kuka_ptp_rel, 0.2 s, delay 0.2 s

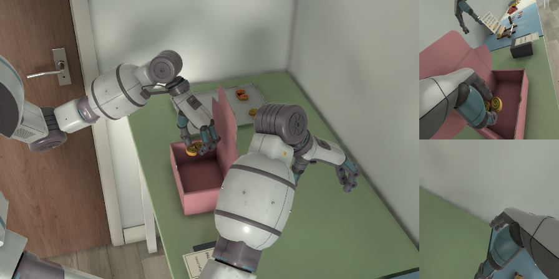R joints 70 14 -41 96 23 -101 43, 788 0 265, 0 0 -100, 100 -1 0, 119, tips 21 -14 152, 30 130 154, 6 130 155. L joints 22 39 8 117 64 -90 -27, 562 360 125, 1 0 -100, -70 71 0, 35, tips 22 -29 153, 30 -83 154, 6 -86 155. Torso joints 534. Base. Camera 361 -823 1154, 15 75 -64, 98 -19 1

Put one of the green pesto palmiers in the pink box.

R: PTP_REL {A1 0.02, A2 -0.01, A3 -0.01, A4 0.05, A5 -0.01, A6 -0.05, A7 0.02}
L: PTP_REL {A1 -1.99, A2 -0.84, A3 -0.60, A4 -1.22, A5 -1.32, A6 2.53, A7 -1.98}
L: GRIP(20.4)
